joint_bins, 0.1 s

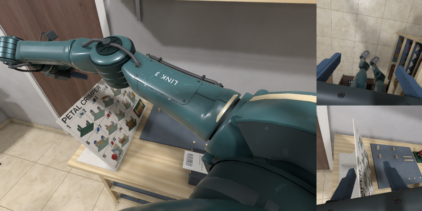R joints 98 -5 -109 31 -117 109 71, 635 -187 328, 10 -78 -62, -71 -49 50, 56. L joints 101 77 -87 121 -81 100 -105, 361 331 297, 0 0 -100, 49 -87 0, 110. Torso joints 508. Base. Head -42 41. Camera 93 -54 594, 56 -51 -66, -67 -74 0

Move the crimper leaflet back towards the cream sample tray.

128 127 128 126 128 128 127 130 128 128 128 128 128 128 127 255 128 128 128 128 128 128
